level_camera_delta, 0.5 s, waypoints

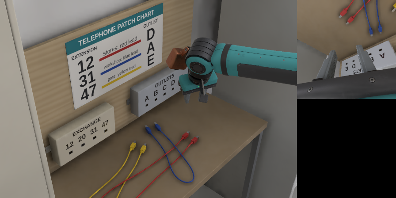R 150 744 1048, -1 92 40, -95 11 -28, 42. Camera 955, 0 58 81, 100 0 0

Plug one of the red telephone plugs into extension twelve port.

R477636484562537519500
